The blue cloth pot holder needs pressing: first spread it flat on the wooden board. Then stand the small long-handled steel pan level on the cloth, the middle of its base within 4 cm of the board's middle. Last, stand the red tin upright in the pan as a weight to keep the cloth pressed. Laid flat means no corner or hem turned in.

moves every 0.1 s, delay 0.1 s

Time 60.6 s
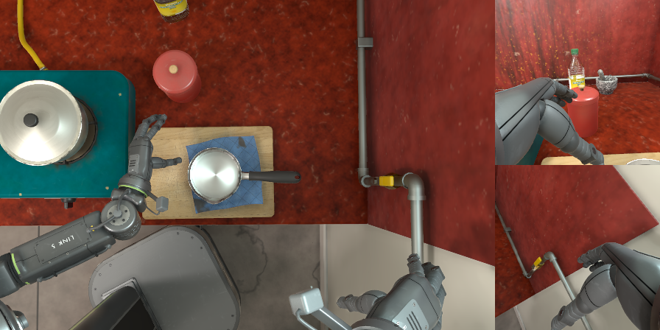C588 R540626221500600500589500546081t513490603i518589604m503590605r489590602l476588586e526569134 L458727278557567547541526413080t513510603i518412605m504411605r489410602l477413586e380682201

L481502532496482484500
L482501531495482484500
L482501530495482484500
L483501529496483485500e514509505
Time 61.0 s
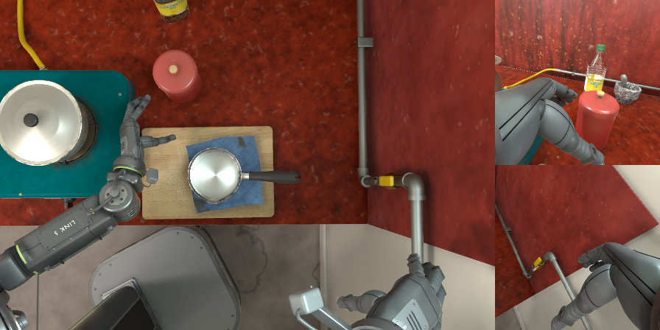C588 R540626220500600500589500546081t513490603i518589604m503590605r489590602l476588586e526569134 L452728289559559555561512422080t513510603i518412605m504411605r489410602l477413586e384685202

L485501524497485487500e512508506
L489501518498488490500e510506505
L493500511498492494500e507504503
L496499506499496497500
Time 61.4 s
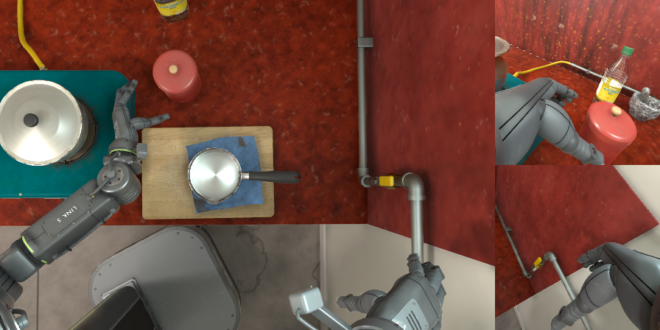C588 R540626221500600500589500546081t513490603i518589604m503590605r489590602l476588586e526569134 L448728296557554562572502431080t513510603i518412605m504411605r489410602l477413586e387687203

L498499502
hold
hold
hold
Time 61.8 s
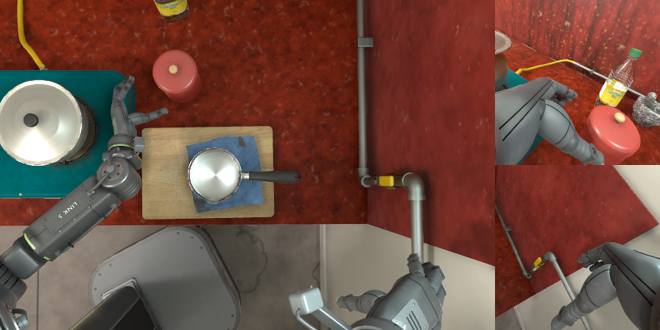C588 R540626220500600500589500546081t513490603i518589604m503590605r489590602l476588586e526569134 L447728297557553563574500433080t513510603i518412605m504411605r489410602l477413586e388687203

hold
hold
hold
Lt500502500i500497499m500499500
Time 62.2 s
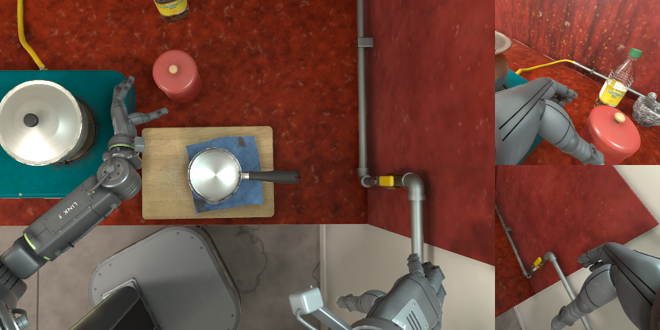C588 R540626221500600500589500546081t513490603i518589604m503590605r489590602l476588586e526569134 L447728297557553563574500433080t513510603i518412605m504411605r489410602l477413586e388687203

Lt500507497i500490495m500495497r500498499l499498499
Lt500514493i500485492m500487493r500492496l499495497
Lt499516489i500484489m500485490r500484490l499489492
Lt500514489i500486489m500485489r500483488l498485486
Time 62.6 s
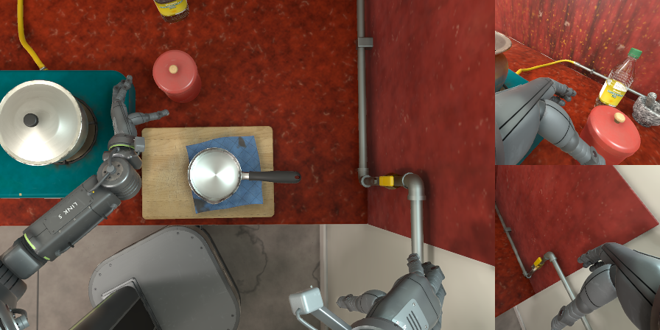C588 R540626221500600500589500546081t513490603i518589604m503590605r489590602l476588586e526569134 L447728297557553563574500433080t513523597i518399599m504399599r489402598l476408583e388687203

Li500491492m500490492
Li500495495m500494495r500494494
Lr500497497
Lt500499500i500503502m500502501r500501501l501501501
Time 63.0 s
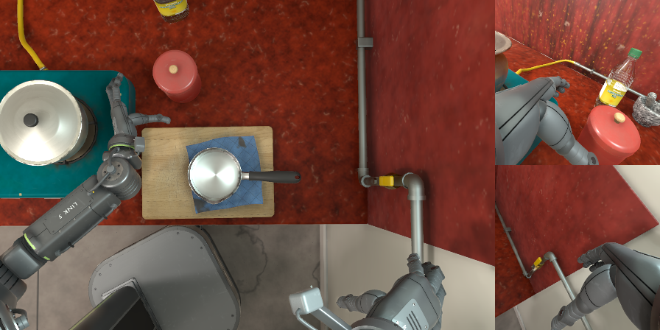C588 R540626221500600500589500546081t513490603i518589604m503590605r489590602l476588586e526569134 L447728297557553563574500433080t513531589i518391590m504389591r489390588l475398574e388687203

L502503502t500495504i500506504m500505504r500504504
L506508506i500505504m500505504r500505504
L512515511t500496504i500503503m500505504r500505503
L516520516r500503502
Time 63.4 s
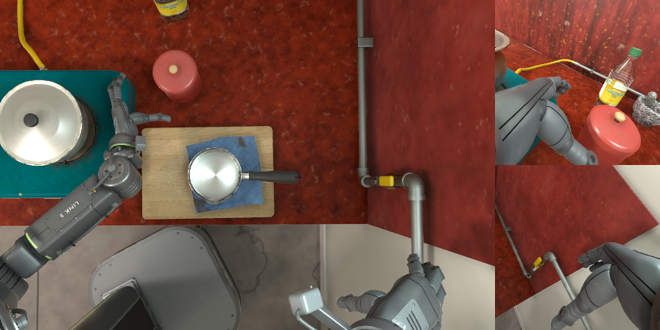C588 R540626220500600500589500546081t513490603i518589604m503590605r489590602l476588586e526569134 L449731299557553563574500433080t513527593i518396594m504395595r489395592l476401576e390688205

L519523520i500501500m500501500
L521521523t500496502i500504502m500502501
L521517522t500499500i500501500m500500501e527507523
L518512519t500497501i500502501m500501500e523504521
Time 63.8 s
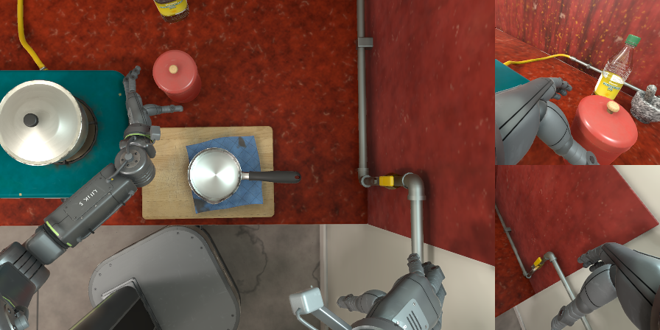C588 R540626221500600500589500546081t513490603i518589604m503590605r489590602l476588586e526569134 L455738306557553563574500433080t513524595i517398596m504397596r489396593l476401576e400692211

L513506513t500503499i500498499m500499500r500499500e516502516
Lt500501500
hold
Lr500501500
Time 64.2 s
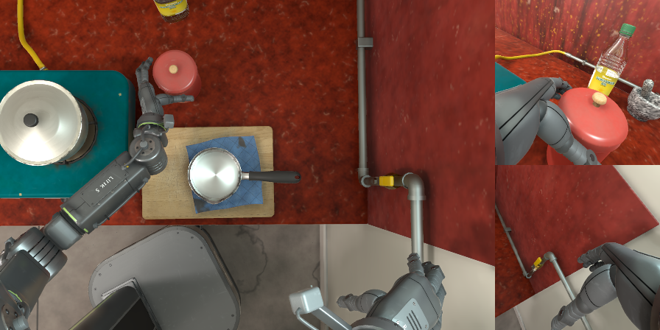C588 R540626221500600500589500546081t513490603i518589604m503590605r489590602l476588586e526569134 L459740310557553563574500433080t513525595i518397595m504396597r489395593l476401576e404692215

hold
hold
Lt500497502i500504503m500505503r500504503l500504504
Lt500495503i500505503m500506503r500504503l500505505
